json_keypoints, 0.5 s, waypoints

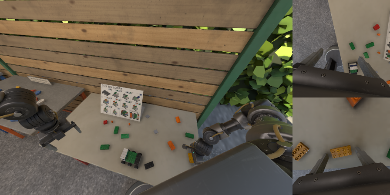R 213 -405 19, 0 0 -100, 91 -41 0, 85. L 473 295 294, 0 0 -100, 52 -85 0, 110. Base. Camera 128 -27 816, 68 -24 -70, -33 -94 0
{"right": {"points": [213.2, -404.0, 139.4, 164.9, -383.0, 19.5, 260.3, -426.0, 19.2]}, "left": {"points": [473.5, 294.7, 414.2, 507.4, 239.7, 294.0, 439.2, 350.4, 294.4]}, "base": [0.0, 0.0, 0.000]}

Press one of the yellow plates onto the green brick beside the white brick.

{"right": {"points": [212.7, -403.6, 133.1, 164.5, -382.7, 13.2, 259.9, -425.7, 13.0]}, "left": {"points": [473.2, 294.9, 414.3, 507.1, 239.9, 294.1, 438.9, 350.5, 294.5]}, "base": [0.2, 0.0, 0.000]}
